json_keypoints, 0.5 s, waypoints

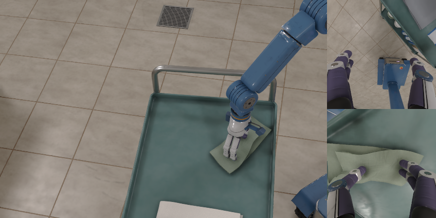R 619 -245 837, 2 0 -100, 90 44 2, 76, tips 0 -44 145, 12 48 147, -12 49 147. L 659 225 826, 0 0 -100, 0 -100 0, 126, tips 0 75 145, 12 -74 147, -12 -74 147. Camera 1274 558 2261, -29 -57 -77, -85 52 -7
{"right": {"points": [616.5, -245.3, 956.6, 576.1, -266.3, 835.7, 661.7, -223.8, 837.5], "thumb": [0.0, -44.4, 145.5], "index": [11.5, 48.1, 147.0], "middle": [-11.5, 48.5, 146.9]}, "left": {"points": [659.0, 224.9, 945.7, 658.6, 151.9, 825.7, 658.6, 298.0, 825.7], "thumb": [0.0, 75.2, 145.4], "index": [11.5, -74.1, 146.5], "middle": [-11.5, -74.1, 146.5]}}

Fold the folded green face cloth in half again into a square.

{"right": {"points": [616.9, -245.2, 980.1, 572.4, -268.3, 859.1, 666.5, -221.6, 861.2], "thumb": [0.0, -51.8, 146.2], "index": [11.5, 50.7, 147.0], "middle": [-11.5, 51.1, 146.9]}, "left": {"points": [658.9, 225.0, 945.7, 658.6, 151.9, 825.8, 658.6, 298.0, 825.7]}}
